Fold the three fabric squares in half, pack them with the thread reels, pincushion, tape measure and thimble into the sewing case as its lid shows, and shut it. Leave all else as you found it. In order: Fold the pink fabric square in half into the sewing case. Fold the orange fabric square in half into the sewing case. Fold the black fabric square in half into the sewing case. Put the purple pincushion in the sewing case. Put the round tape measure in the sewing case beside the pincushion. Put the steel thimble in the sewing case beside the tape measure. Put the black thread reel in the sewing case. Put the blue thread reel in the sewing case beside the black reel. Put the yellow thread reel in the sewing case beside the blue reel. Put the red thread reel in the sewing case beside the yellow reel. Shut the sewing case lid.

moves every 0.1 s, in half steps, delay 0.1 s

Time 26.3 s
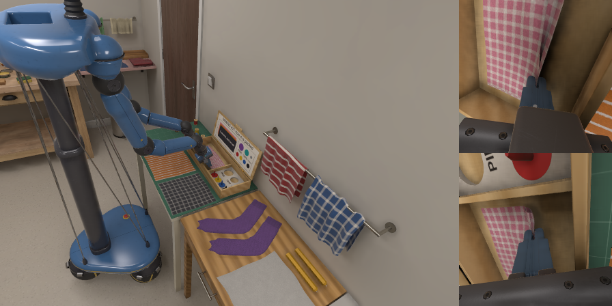C537 R493769575537591521421542455002e412694513 L473769609536591521421542455003e377689591

R500498500500500500516 L500498500500500500516
hold
R500496500 L500496500
hold
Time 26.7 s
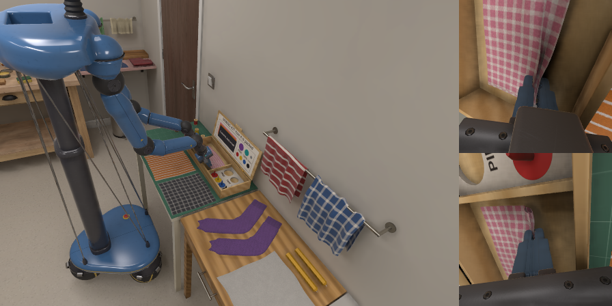C537 R493769575536591521421542455002e412694513 L473769609536591521421542455017e377689591

hold
hold
hold
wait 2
R496488496 L494488499
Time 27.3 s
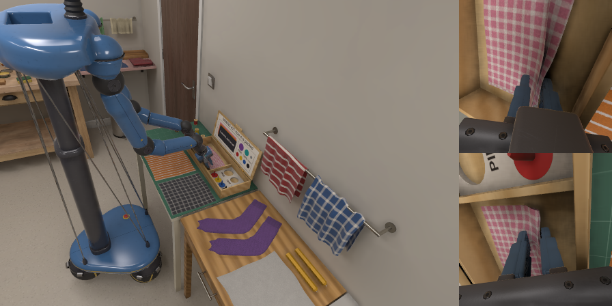C537 R493768575537591521421542455018e412694513 L473769609536591521421542455019e377689591

R492474495500500500503 L490474495500500500503
R487460493 L487460491
R483450491498500502506 L485450491500500502506
R483438491496500504500 L483438491498500504500
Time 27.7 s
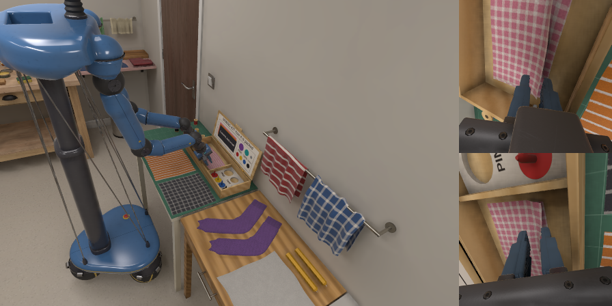C537 R491762574536591521421542455018e410695510 L471762608536591521421542455022e373691591

R483434493497500506509 L483434493497500506505
R481446494497500506500 L481448494495500507500
R475466490495500508507 L473466492495500508507
R459480490493500513500 L459480490493500513500
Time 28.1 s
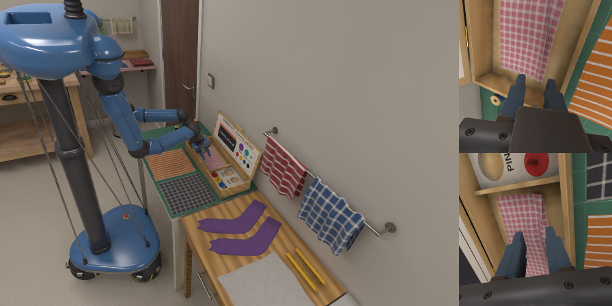C537 R486749572532593519419537454035e407695509 L467750607532593518419537454036e369692590

R443488489491500515508 L445488489491500515508
R432492486491500515500 L431494488491500515500
R425494487491500515506 L425494487491500515506
R424498485491500515500 L424496485491500515500
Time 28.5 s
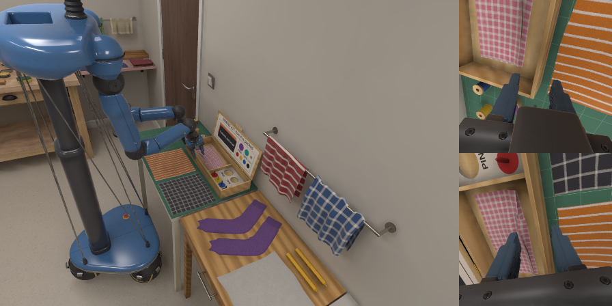C537 R476747569523596514416527452044e404696507 L456747604523596513416527452045e362694590

R430500484491500515500 L428500484491500515500
R436506484491500515500 L436506486493500515500
R438512483493500513504 L438512485495500512504
R440516483493500511500 L440518483493500511500
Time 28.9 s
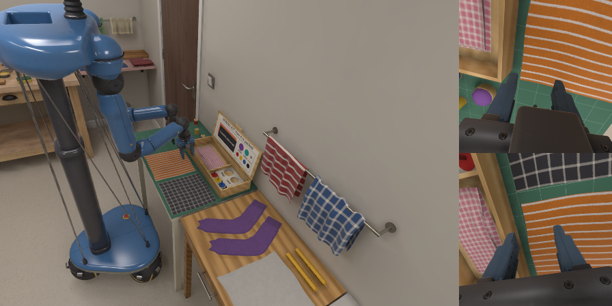C537 R458747565512599506414513451054e399697503 L438747601512599507414514451054e353696590

R440522483493500511500 L440522481493500511500
R442524483495500510500 L444524483495500510500
R448526483495500510500 L450526484495500510500
R461522487497500508500 L461522487495500508500
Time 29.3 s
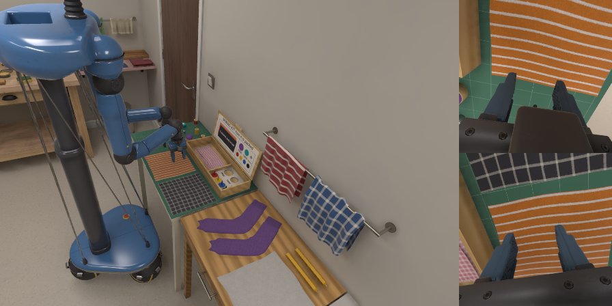C537 R445752562504600502413504450054e394698498 L425752597504600502413504450055e344698589

R473516490497500506500 L473516490497500506500
R486508495 L486508495
hold
L500500500
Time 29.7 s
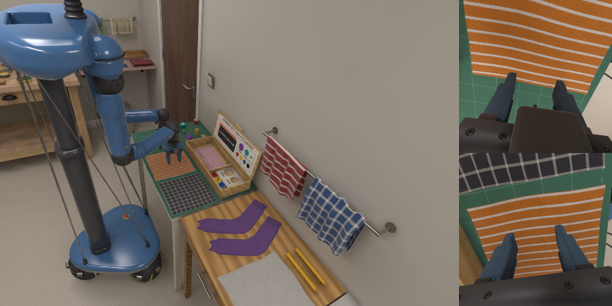C537 R440755560500600499413500450054e392698496 L420755595500600500413500450055e341698589

R500500500
R500502500
R500506500 L500506500
R500514500 L500516500
R500524498 L502526500
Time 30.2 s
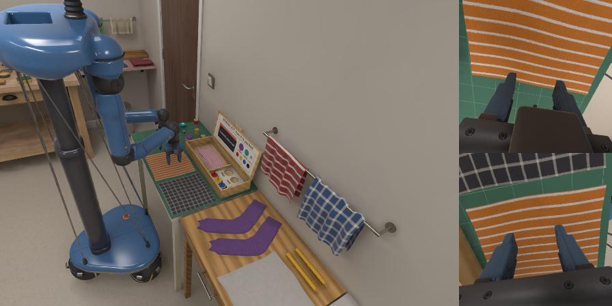C537 R440756560500600500413500450054e392698496 L420757595500600500413500450055e340698589

R500534498 L502532500
R500536498 L500534498
R500536498 L500536498
R500536498 L500536500
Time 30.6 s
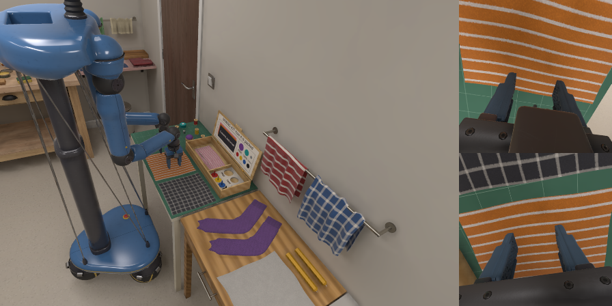C537 R440764559500600499413500450054e392698496 L420764595500600500413500450055e341698589

R500534498 L500534500
R500526500 L500528498
R500518500 L500518498
R500512500 L500512500
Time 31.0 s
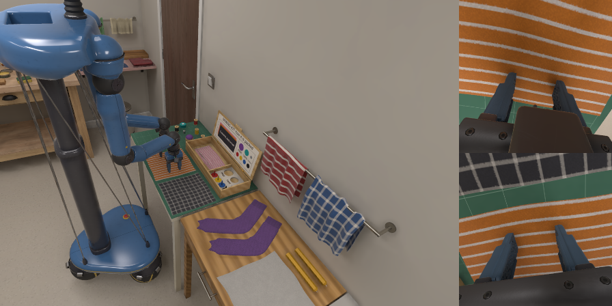C537 R440771559500600499413500450054e393698496 L420771594500600500413500450055e342698589

R500510500 L500510500
R500508500 L500508500
R500506500 L500506500
hold
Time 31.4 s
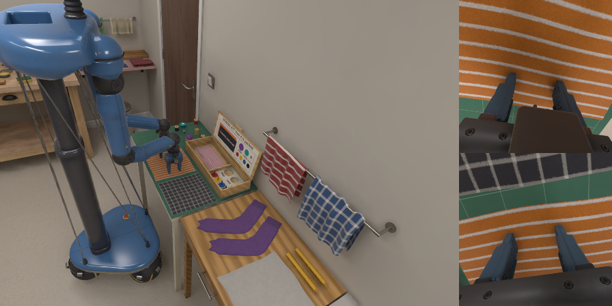C537 R440772559500600500413500450054e393698497 L420773594500600500413500450055e342698589

hold
R500504500500500500491 L500506500500500500491
hold
hold
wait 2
